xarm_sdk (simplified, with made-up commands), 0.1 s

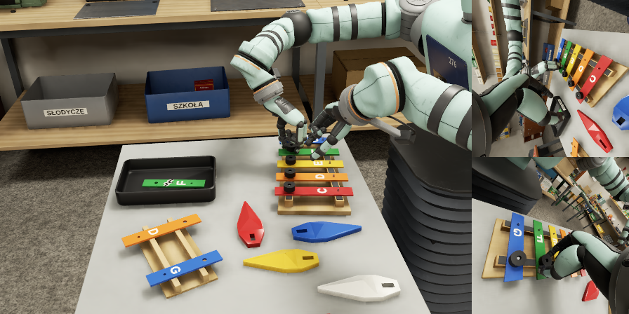R 482 26 848, 0 0 -100, -68 73 0, 10, tips 13 22 105, 13 54 105, 5 36 62. L 481 211 951, 57 -3 -82, 4 100 0, 23, tips 12 -15 104, 13 -64 105, 6 -37 62. Camera 669 954 1395, -6 -85 -52, -100 9 -4
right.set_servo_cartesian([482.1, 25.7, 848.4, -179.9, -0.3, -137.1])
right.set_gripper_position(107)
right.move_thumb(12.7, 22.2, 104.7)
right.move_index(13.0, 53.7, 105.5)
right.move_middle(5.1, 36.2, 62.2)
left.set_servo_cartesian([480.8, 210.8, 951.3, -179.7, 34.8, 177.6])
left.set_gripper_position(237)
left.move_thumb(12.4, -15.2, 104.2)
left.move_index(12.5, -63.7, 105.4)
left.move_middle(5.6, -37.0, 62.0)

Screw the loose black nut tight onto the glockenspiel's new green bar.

right.set_servo_cartesian([483.0, 24.5, 846.9, -179.8, -0.3, -164.6])
right.set_gripper_position(0)
right.move_thumb(13.6, 29.1, 102.8)
right.move_index(13.7, 46.2, 102.6)
right.move_middle(5.1, 36.2, 59.3)
left.set_servo_cartesian([480.7, 210.7, 951.4, -179.8, 34.7, 177.6])
left.set_gripper_position(239)
left.move_thumb(12.5, -15.1, 104.3)
left.move_middle(5.6, -36.9, 61.4)
